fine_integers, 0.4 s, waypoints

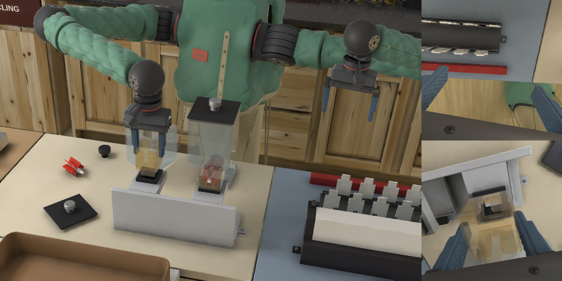R 834 93 220, 0 0 -100, 17 -99 0, 57. L 573 551 313, 0 0 -100, 0 -100 0, 110. Camera 1926 662 1012, -80 -29 -53, -36 93 4
83371,9296,22026,-31272,-2613,-4,5736,57270,55055,31328,31404,10,-25,11000

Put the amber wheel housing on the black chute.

83328,9232,20419,-31274,-2607,2,5060,57270,55032,31332,31412,9,-11,11000
